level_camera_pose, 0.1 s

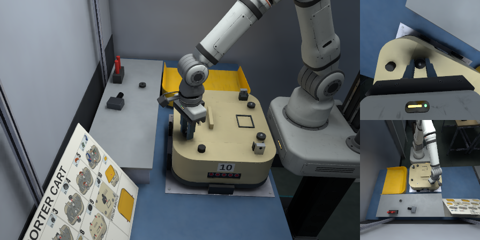R 56 613 696, 0 100 0, -52 0 86, 27. Base. Camera 769, 4 63 78, 100 -6 0
R514653424500600500448500586027 B500500500

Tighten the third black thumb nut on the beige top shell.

R515653424500600500416500555042
